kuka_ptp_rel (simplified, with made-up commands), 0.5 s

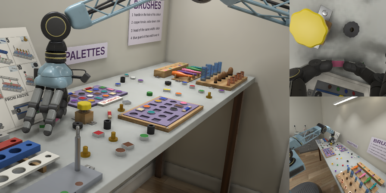R joints -11 70 19 47 -17 64 -67, 923 312 6, -1 6 -100, -5 100 6, 22, tips 0 -24 158, 30 116 164, 0 22 160, -30 118 163. Torso joints 450. Camera 489 1177 375, 18 -94 -29, -98 -21 6

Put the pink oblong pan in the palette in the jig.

PTP_REL {A1 0.70, A2 -2.05, A3 0.55, A4 1.42, A5 -0.13, A6 0.86, A7 -1.96}
GRIP(18.9)
